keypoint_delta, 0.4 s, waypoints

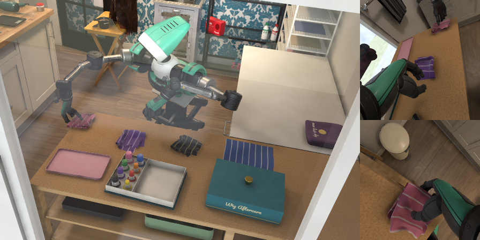R -496 1193 1568, 67 73 -15, -72 68 15, 56, tips 15 11 125, 24 82 126, 6 82 125, -10 41 66, -22 39 60. L -68 1072 1479, 0 100 1, 93 0 37, 19, tips 15 -30 124, 23 -63 125, 6 -64 125, -10 -40 66, -21 -39 59. Base. Camera 1993, 4 59 81, 100 -7 0

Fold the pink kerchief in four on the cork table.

R512484497493509502498500501t500500500i501499499m500500500r500500500l501500499 L500500500504500502496500498t500500500i500499500m500500500r500500500l501500500 B500500500
